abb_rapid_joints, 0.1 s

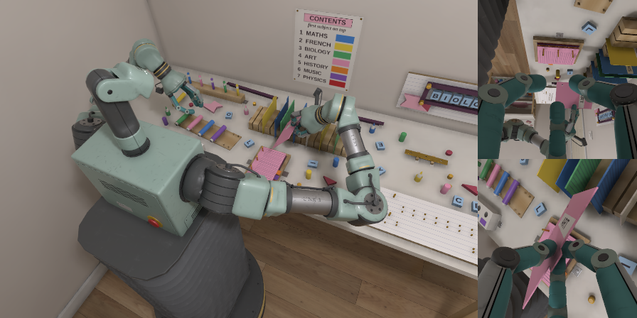R joints 47 60 -32 112 -110 92 -72, 482 -240 204, 24 63 -74, 1 -76 -65, 0, tips 0 -9 146, 6 4 146, -6 4 146. L joints 66 45 -40 131 -115 109 83, 381 107 272, 6 -57 -82, 82 50 -29, 29, tips 0 23 147, 19 -11 147, -20 -11 147. Torso joints 367. Base. Camera -271 -497 996, 52 37 -77, 46 -88 -10
T_ROB_R: MoveAbsJ [46.6,59.7,-32.0,111.5,-109.9,91.6,-72.2], vmax, fine, tool0;
T_ROB_R: g_MoveTo 0.0;
T_ROB_R: Set_thumb [0.0,-9.1,146.2];
T_ROB_R: Set_index [5.5,4.1,145.7];
T_ROB_R: Set_middle [-6.5,4.2,145.5];
T_ROB_L: MoveAbsJ [66.3,44.9,-40.2,131.1,-115.4,109.4,82.8], vmax, fine, tool0;
T_ROB_L: g_MoveTo 29.4;
T_ROB_L: Set_thumb [0.0,22.9,146.8];
T_ROB_L: Set_index [19.4,-11.1,146.8];
T_ROB_L: Set_middle [-19.7,-11.4,146.8];
Set_torso [366.8];
Set_base [0.0,0.0,0.0];

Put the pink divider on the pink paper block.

T_ROB_R: MoveAbsJ [27.6,60.4,-20.5,114.2,-97.8,78.1,-74.2], vmax, fine, tool0;
T_ROB_R: Set_thumb [0.0,-2.2,142.8];
T_ROB_R: Set_index [-3.7,-1.8,139.5];
T_ROB_R: Set_middle [2.6,-1.6,140.1];
T_ROB_L: MoveAbsJ [66.4,44.9,-40.2,131.0,-115.3,109.4,82.8], vmax, fine, tool0;
T_ROB_L: g_MoveTo 29.8;
T_ROB_L: Set_thumb [0.0,22.8,146.8];
T_ROB_L: Set_index [19.8,-11.2,146.9];
T_ROB_L: Set_middle [-20.0,-11.5,146.9];
Set_base [0.1,-0.2,0.0];
